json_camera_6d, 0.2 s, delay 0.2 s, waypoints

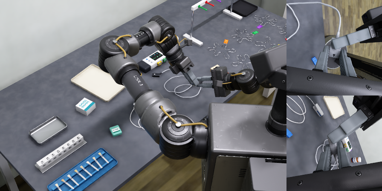R 227 -54 1634, -77 -1 64, -21 -94 -27, 14. L 202 -56 1628, 57 73 37, 36 18 -91, 24. Camera 1262, -1 -72 -70
{"right": {"position": [0.227, -0.054, 1.634], "rotation": [-0.602, 0.340, -0.722, -0.209, -0.940, -0.269], "gripper": 0.014}, "left": {"position": [0.202, -0.056, 1.628], "rotation": [0.737, -0.657, 0.162, 0.362, 0.181, -0.914], "gripper": 0.024}}

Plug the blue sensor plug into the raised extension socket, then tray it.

{"right": {"position": [0.227, -0.054, 1.635], "rotation": [-0.605, 0.349, -0.716, -0.217, -0.937, -0.274], "gripper": 0.000}, "left": {"position": [0.202, -0.056, 1.627], "rotation": [0.732, -0.661, 0.164, 0.370, 0.185, -0.910], "gripper": 0.042}}
